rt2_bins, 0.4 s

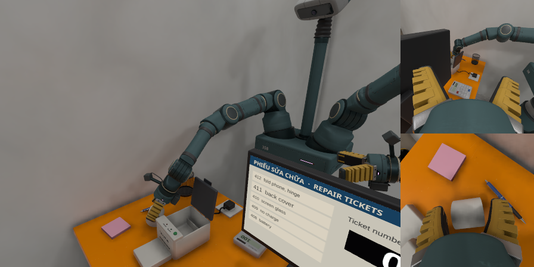R 805 -189 808, 39 -37 -85, -68 -73 0, 70. L 506 298 1083, 34 -93 -15, -94 -34 -3, 87. Camera 1150 456 1356, -63 -70 -32, -75 66 1

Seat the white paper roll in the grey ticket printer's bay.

0 128 128 128 128 128 128 166 128 128 128 128 128 128 1
